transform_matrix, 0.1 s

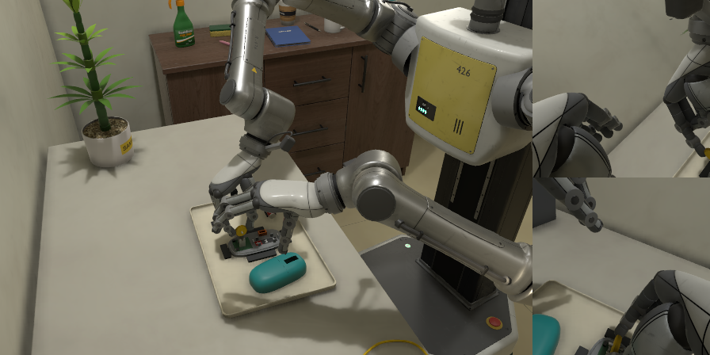R 678 37 62, 0 32 -95, 99 -13 -5, 9, tips 16 32 134, 17 69 136, 7 47 71, -11 44 64. L 697 139 138, 40 -25 -88, -75 47 -47, 104, tips 9 10 133, 25 -112 135, 6 -113 135, -11 -113 131. Camera 949 689 683, -37 -72 -58, -88 47 -2
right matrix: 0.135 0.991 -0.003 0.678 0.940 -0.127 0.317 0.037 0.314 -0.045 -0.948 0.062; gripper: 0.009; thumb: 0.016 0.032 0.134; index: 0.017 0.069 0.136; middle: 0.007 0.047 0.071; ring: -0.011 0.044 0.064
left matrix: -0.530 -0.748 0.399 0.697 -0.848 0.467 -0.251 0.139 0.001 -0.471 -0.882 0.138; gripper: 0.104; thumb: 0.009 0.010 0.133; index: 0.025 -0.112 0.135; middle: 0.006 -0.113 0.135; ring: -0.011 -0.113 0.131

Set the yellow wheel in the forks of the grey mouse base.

right matrix: 0.165 0.986 0.015 0.678 0.935 -0.161 0.317 0.036 0.315 -0.038 -0.948 0.059; gripper: 0.000; thumb: 0.016 0.039 0.132; index: 0.018 0.062 0.134
